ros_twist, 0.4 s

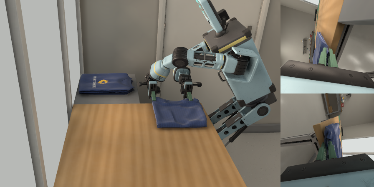R 328 248 8, -8 96 -27, -2 27 96, 9. L 555 266 13, -8 96 -25, 2 -25 -97, 7. Base. Camera 633 1889 874, 0 -89 -45, -100 -2 3

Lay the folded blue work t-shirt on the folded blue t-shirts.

right_twist: {linear: {x: -0.001, y: -0.005, z: 0.010}, angular: {x: -0.03, y: 0.01, z: 0.00}}
right_gripper: {position: 0.006}
left_twist: {linear: {x: 0.001, y: -0.002, z: 0.009}, angular: {x: -0.03, y: 0.00, z: 0.00}}
left_gripper: {position: 0.005}
cmd_vel: {linear: {x: 0.000, y: 0.000}, angular: {z: 0.000}}
